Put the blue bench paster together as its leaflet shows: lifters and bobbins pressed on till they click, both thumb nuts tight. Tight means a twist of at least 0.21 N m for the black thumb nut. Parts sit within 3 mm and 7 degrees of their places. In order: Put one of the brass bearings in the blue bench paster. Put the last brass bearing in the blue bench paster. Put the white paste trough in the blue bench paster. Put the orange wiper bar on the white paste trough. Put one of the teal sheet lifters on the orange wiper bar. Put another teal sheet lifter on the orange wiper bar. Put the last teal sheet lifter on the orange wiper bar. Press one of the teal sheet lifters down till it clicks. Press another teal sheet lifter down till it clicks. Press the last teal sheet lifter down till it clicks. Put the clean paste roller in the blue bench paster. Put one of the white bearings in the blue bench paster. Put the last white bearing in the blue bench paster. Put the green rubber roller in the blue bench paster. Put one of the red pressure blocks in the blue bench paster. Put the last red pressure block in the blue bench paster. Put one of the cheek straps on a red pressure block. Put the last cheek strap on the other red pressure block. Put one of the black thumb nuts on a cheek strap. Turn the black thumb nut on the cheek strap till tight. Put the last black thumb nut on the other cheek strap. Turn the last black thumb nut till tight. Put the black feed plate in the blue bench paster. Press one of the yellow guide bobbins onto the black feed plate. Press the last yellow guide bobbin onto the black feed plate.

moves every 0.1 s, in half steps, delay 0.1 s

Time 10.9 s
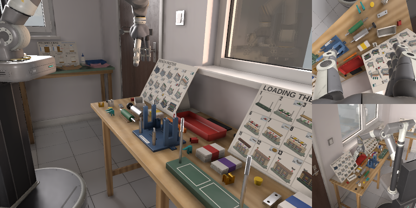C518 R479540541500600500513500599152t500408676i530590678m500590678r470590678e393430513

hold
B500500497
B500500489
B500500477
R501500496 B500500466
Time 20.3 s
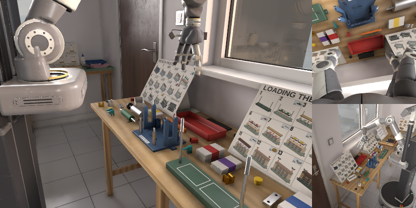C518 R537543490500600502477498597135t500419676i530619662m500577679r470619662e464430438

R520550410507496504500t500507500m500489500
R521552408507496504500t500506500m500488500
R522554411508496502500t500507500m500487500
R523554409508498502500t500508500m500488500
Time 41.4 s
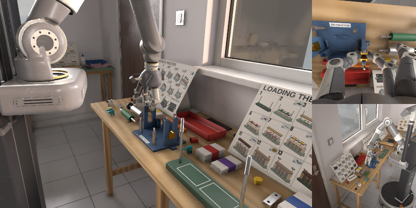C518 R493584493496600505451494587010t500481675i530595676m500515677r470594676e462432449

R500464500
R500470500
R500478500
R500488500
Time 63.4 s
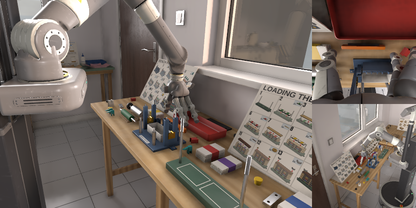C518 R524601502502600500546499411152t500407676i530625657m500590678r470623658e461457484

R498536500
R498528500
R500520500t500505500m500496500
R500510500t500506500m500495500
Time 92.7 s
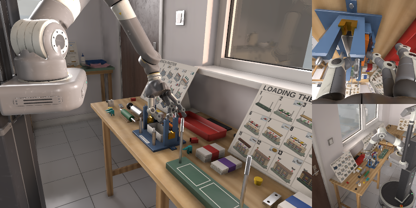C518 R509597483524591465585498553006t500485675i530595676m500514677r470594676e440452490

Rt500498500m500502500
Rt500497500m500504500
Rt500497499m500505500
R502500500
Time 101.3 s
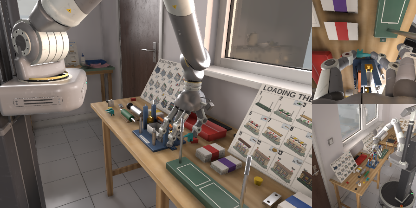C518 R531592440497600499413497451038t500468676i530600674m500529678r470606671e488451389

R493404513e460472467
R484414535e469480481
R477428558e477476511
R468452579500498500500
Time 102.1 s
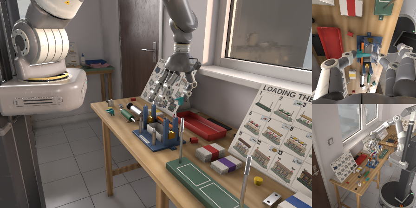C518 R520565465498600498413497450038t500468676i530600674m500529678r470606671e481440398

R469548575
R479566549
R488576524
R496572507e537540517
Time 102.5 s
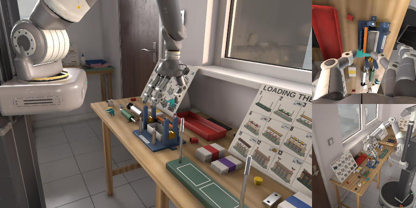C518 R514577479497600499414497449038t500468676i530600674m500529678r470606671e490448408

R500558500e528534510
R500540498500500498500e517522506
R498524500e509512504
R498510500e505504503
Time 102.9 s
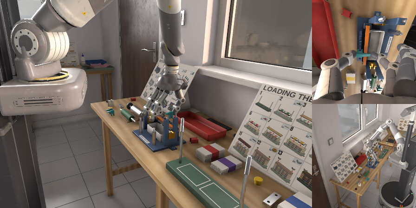C518 R514589479498600499414497449038t500468676i530600674m500529678r470606671e494453410

R500504498
hold
hold
hold
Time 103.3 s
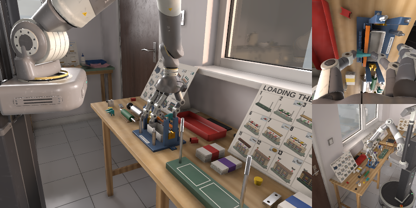C518 R514590479498600499414498449038t500468676i530600674m500529678r470606671e495454410

R502506500502500500500
R502514498
R502516498
R500516500
R500514500
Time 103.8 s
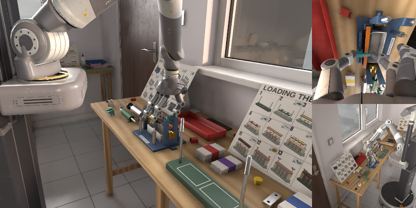C518 R514593479498600500414498449038t500468676i530600674m500529678r470606671e496456410

R500512500
R500508500
R500504500
Rt500505499m500494499r500499500
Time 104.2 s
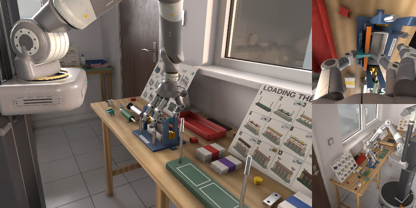C518 R514595479498600500414498449037t500468676i530600674m500528678r470606671e497457411

Rt500506499
Rr500499500
Rr500497501
Rt500505499r500496502
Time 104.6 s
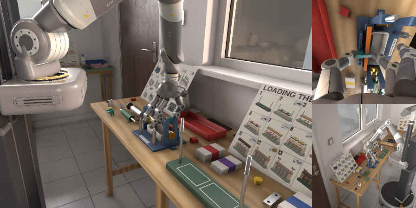C518 R515595479498600500414498449035t500469675i530600674m500527678r470604672e497457411

hold
R498498500
R498488500
R498478500
R498476498
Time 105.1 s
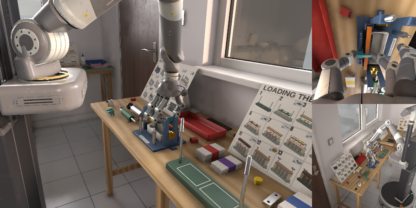C518 R515594479498600500414498449034t500469676i530600674m500527678r470600674e497456411

R498480500
R500488500t500504500m500495499
Rt500504500m500495499
hold
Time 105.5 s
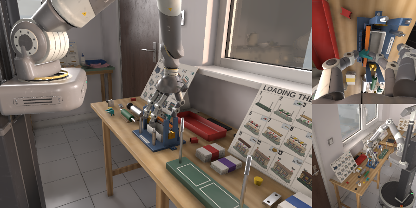C518 R514590479498600500414498449023t500474675i530600674m500521677r470600674e495454410

Rt500499501i500518489m500504502r500516490
hold
Ri500516489r500516489
Ri500512490r500513490
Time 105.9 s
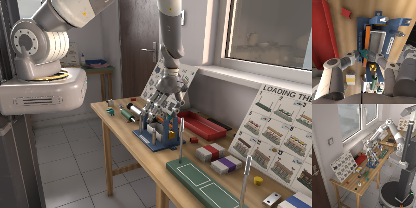C518 R514590479498600500414498449026t500474676i530615665m500523678r470614666e495454410

Rm500501500
Ri500506496r500506495
Rt500501500m500498499
R502498502t500503499i500498502m500493498r500499501
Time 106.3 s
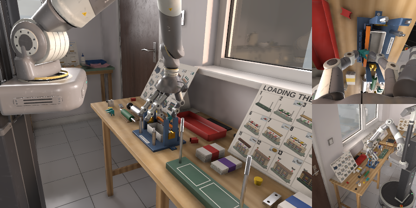C518 R514590479498600500414498449028t500473676i530625657m500524678r470624657e495454410

R503498503t500503500i500499500m500497500r500501500
R505498503t500502499i500499501m500497499r500499501
Rt500502501i500502498m500499501r500501499
R504498501t500501500i500501500m500498500r500499500
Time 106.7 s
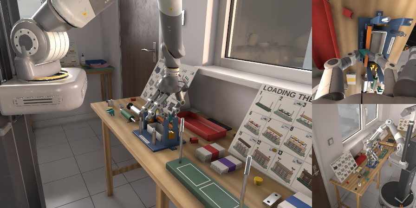C518 R515590480498600500414498449021t500476675i530624657m500520677r470623658e495454410

R505498503t500503499i500495505m500495498r500499501
R503498503500502500500t500505500i500501500m500496500r500503497
hold
hold
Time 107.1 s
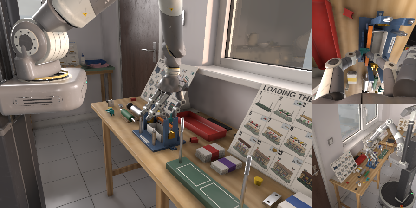C518 R516590480498600500413498450013t500480675i530624658m500516677r470621660e495454410

Rt500504501i500501499m500497501
Rt500501499m500498499r500503497
Rt500505498i500498502m500493497r500500499
Rt500501500i500501499m500498500r500504497
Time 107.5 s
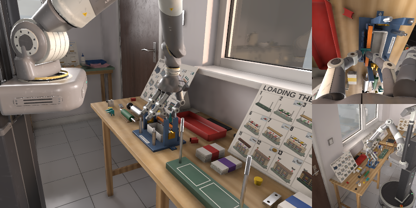C518 R516590480498600500413498450008t500482676i530623658m500514677r470621661e495454410

Rt500504499i500499500m500496499r500503497
Rt500504499i500496504m500495499r500499501
Rt500500501i500503497m500502501r500505496
Rt500501500i500505496m500499500r500505496
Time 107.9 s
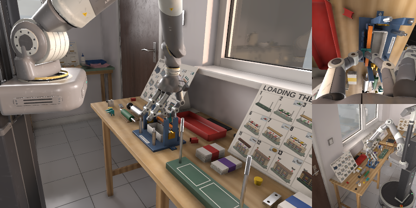C518 R516590480498600500413498450002t500485675i530619662m500510677r470619662e495454410

Rt500503499i500500499m500495498r500501499
Ri500492506r500494504
Ri500492506r500492506
Rt500504499i500492506m500494498r500492506
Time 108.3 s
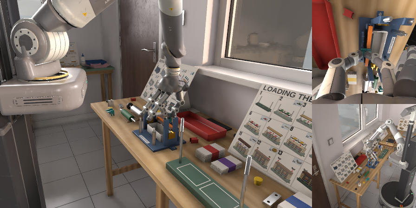C518 R516590480498600500413498450001t500485675i530618662m500510677r470618663e495454410

Ri500492505r500492505
Ri500492505r500492505
R500494500i500492505r500492505
R500488500t500504498i500492505r500492505
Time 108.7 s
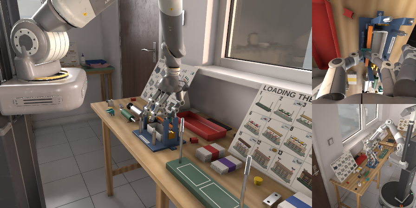C518 R516589480498600500413498450000t500486675i530608669m500510677r470608669e495454410

R500480498i500492505r500492505
R500476500i500491504r500492504
R498478500i500492504m500494498r500494503
R498486500
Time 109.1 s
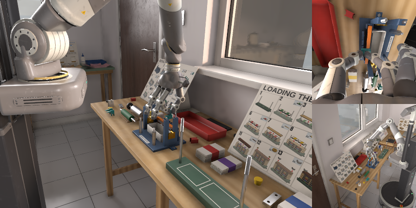C518 R516585480498600500413498450000t500486675i530598674m500510677r470599674e494452409

R500492500t500504499r500496501
R502496500
hold
hold
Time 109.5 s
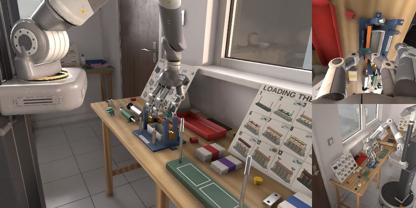C518 R516583480498600500413498450000t500486675i530595676m500510677r470594676e493451409

hold
R500482500
R498464500
R490460500500512500500
R484466500500524500500
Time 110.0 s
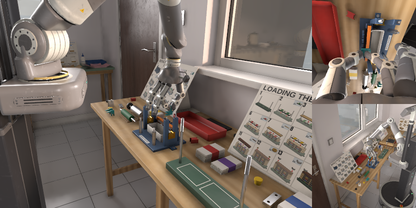C518 R516578480498600500413498451000t500486675i530595676m500510677r470594676e489447407

R479478501502532502500
R478488499502536502500
R478492499500536500500e486486499
R475494501500536500500e485486501
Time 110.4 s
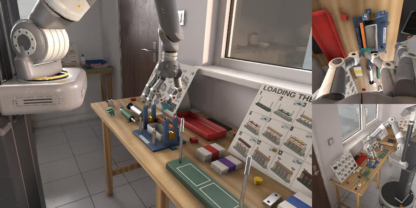C518 R511574480498600501403498475000t500486675i530595676m500510677r470594676e485442407

R475494501500536502500
R475496501500536502500
R477496501502536500500
R477496501502534500500
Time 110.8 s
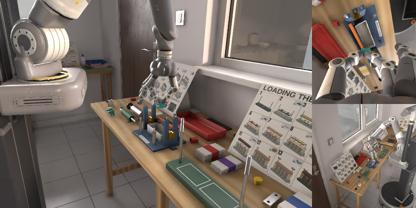C518 R506573480498600502400498500000t500486675i530595676m500510677r470594676e482440408

R476498499500534502500
R476500499500536502500
R475498501502536502500
R475498501500536500500
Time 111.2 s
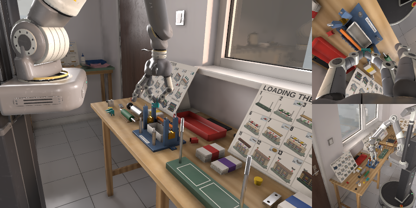C518 R500572480498600503405497531000t500486675i530595676m500510677r470594676e477435411

R475500501500536500500
R477500501500536500500
R478498499502536502500
R475498501502536502500
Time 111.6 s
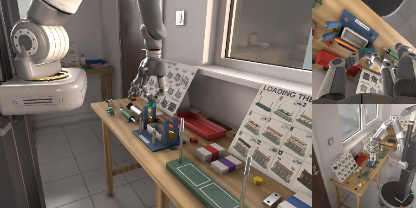C518 R495572481499600504416497554000t500486675i530595676m500510677r470594676e473432413

R475500501500536500500
R477500503500536500500
R477500501500534502500
R479500501502536500500
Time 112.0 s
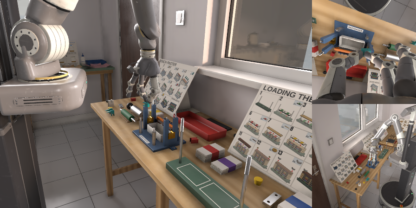C518 R490572481499600505434496575000t500486675i530595676m500510677r470594676e468429417

R479500503502536500500
R477498503500534500500
R479500503500536500500
R481500504500536500500
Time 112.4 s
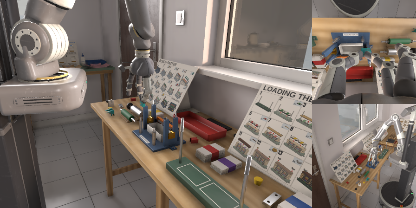C518 R485572482501600505461496592000t500486675i530595676m500510677r470594676e462425421

R481500504500536502500
R481500504502536502500
R480500506502536500500
R480498506500536500500
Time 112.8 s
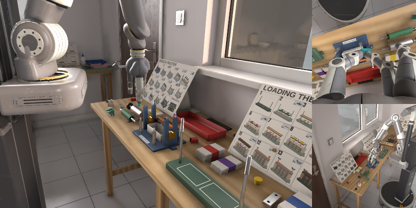C518 R481572482501600505485495599000t500486675i530595676m500510677r470594676e459424424

R482500506500536500500
R484500507500536500500
R482500508500536500500
R482500508500534500500
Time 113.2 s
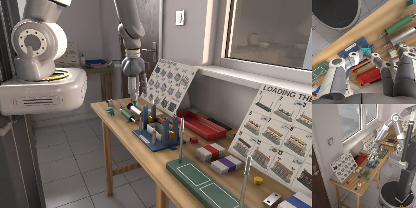C518 R477572484503600505514495599000t500486675i530595676m500510677r470594676e454422428

R484500509500534500500
R486500509500534500500
R491500504500520500500
hold
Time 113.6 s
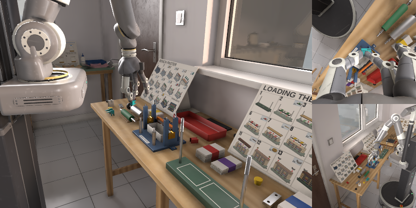C518 R473572486504600504540495591000t500486675i530595676m500510677r470594676e450421432

hold
R500498500500500500500
R498498502500504500500
R493500505500516500500
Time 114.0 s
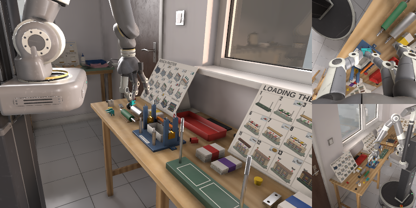C518 R473572486505600503543495590000t500486675i530595676m500510677r470594676e450421432

R488500508500530500500
R487500511500536500500
R485500511500536500500
R485500511500536500500
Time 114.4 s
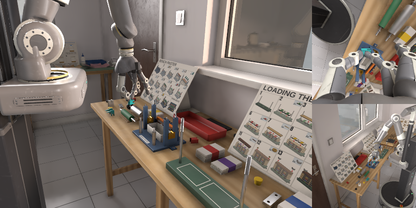C518 R471572488505600503560495580000t500486675i530595676m500510677r470594676e448421434

R487500511500536498500
R489500512500536498500
R489500514500536500500e498502508
R489500514500536500500e500502508
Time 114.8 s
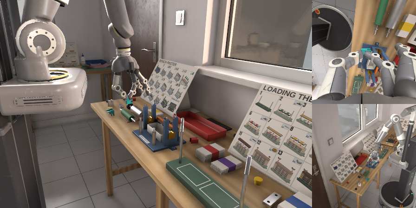C518 R468572490507600501580494560000t500486675i530595676m500510677r470594676e446421438

R489500514500536500500
R489500514500534500500
R489500514500534500500
R491500514500536498500
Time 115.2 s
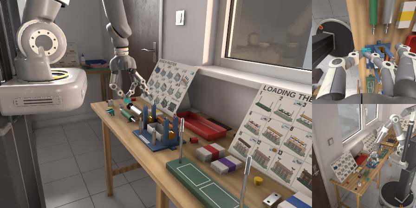C518 R465572493507600499593494535000t500486675i530595676m500510677r470594676e445422440

R490498516500536498500
R492498517500536500500
R493500515500536500500
R493502515500536500500
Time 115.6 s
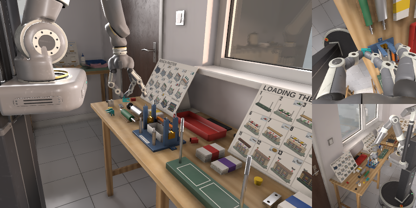C518 R463572497507600497600494507000t500486675i530595676m500510677r470594676e444422444

R492502517500536498500
R490502516500536498500
R490502516500536500500
R492504517500536500500
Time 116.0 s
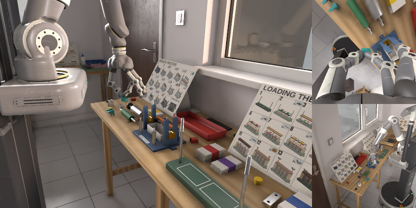C518 R461572500506600495597493479000t500486675i530595676m500510677r470594676e443423448

R493506515500536500500
R490506516500536500500
R492506517500536498500
R493508515500536498500
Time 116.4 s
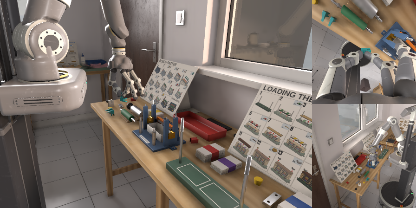C518 R459574504504600493587493452000t500486675i530595676m500510677r470594676e443425452

R492512517502534500500
R492516517500536500500
R493518515500536500500
R490526516500536498500
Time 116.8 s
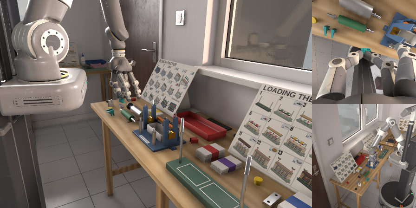C518 R458576507503600492570492429000t500486675i530595676m500510677r470594676e443427457

R491538514500534498500
R493562511500524500500
R499580506502512500500
R500580502502504500500m500493497e523546554
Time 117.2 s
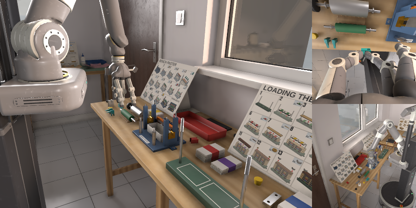C518 R456588511501600491550492414000t500486675i530595676m500510677r470594676e445435470

R500570500e518544547
R500556500e510536539
R498544500e506528530
R500530500e501520521
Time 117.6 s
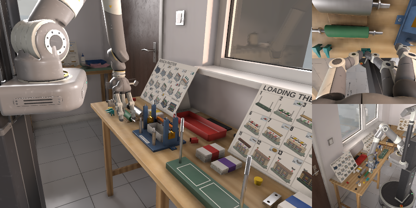C518 R456602511501600491549492413000t500486675i530595676m500510677r470594676e448442477

R500518498e499512512
R500508498e501506506
Re500502502
hold
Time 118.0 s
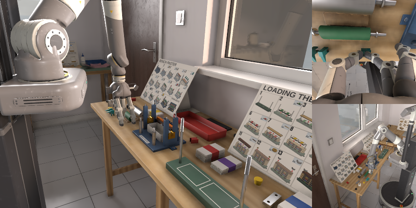C518 R456606511501600492549492413000t500486675i530595676m500509677r470594676e449445480

hold
Rt500503499m500495498
R500502500500502500500t500501500m500498500
Rt500499500m500501500
Rt500498500m500502500
Rt500496500m500503500
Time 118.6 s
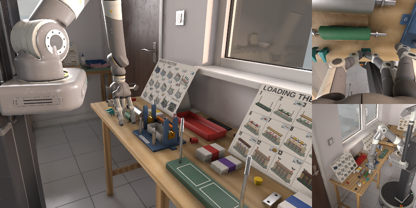C518 R456606511501600492549493413001t500486675i530595676m500510677r470594676e448445480

Rt500495500m500504500
Rt500491500i500515492m500509500r500513493
R500496500t500494501i500517491m500508501r500522488
R500480500i500520488
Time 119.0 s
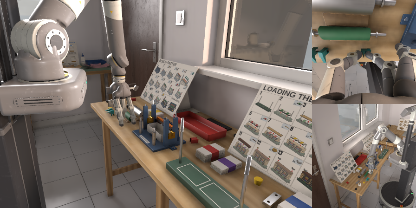C518 R456607511501600492549493413011t500481675i530597675m500515677r470596675e448446480

R500460498i500516489m500503501r500513491
R500436498t500499500i500513490r500511492
R500422500500498500500t500501500m500500501r500509493
R498426500500492500500i500504496m500499500
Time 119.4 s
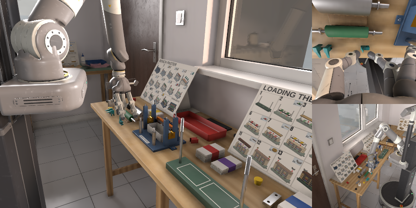C518 R456598511501600492549493413021t500477676i530621661m500521678r470618662e447440475

R498440498502484500500m500499500e495464450
R500458500504474501500i500503497r500503497
R502472498506466501500i500505496
R500480498508462502500
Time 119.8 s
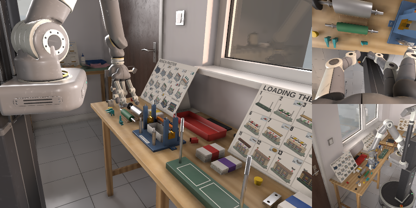C518 R456584511502600495559494420019t500478676i530621660m500520678r470621660e445431463

R500486500508460502500t500499500i500503497
R500488498510454502500
R500490500512446503500
R500492498512444503500
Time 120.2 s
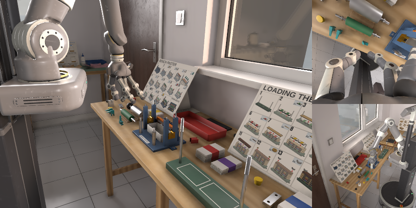C518 R456581511502600502582500443020t500477676i530625657m500520678r470622659e446428457

R500494498512444503500
R500496498512444503500
R500498498512444503500
R502498498514444503500
